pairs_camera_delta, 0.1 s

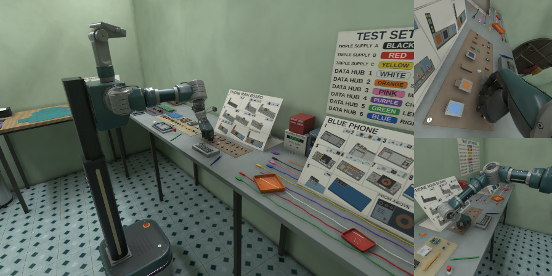R 18 17 1412, 10 93 36, 37 30 -88, 0, tips 18 35 106, 19 57 108, 7 44 67, -10 41 60, -21 41 54. Base. Camera 565, -5 -92 -39

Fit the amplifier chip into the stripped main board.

position x=-1 y=-10 z=-4 grip=-1 thumb thumb_x=+0 thumb_y=+1 thumb_z=+0 index index_x=+0 index_y=-2 index_z=+0 middle middle_x=+0 middle_y=-1 middle_z=+1 ring ring_x=+0 ring_y=+0 ring_z=+1 little little_x=+0 little_y=-1 little_z=+1 | base forward=+0 left=+0 turn_left=+0.0
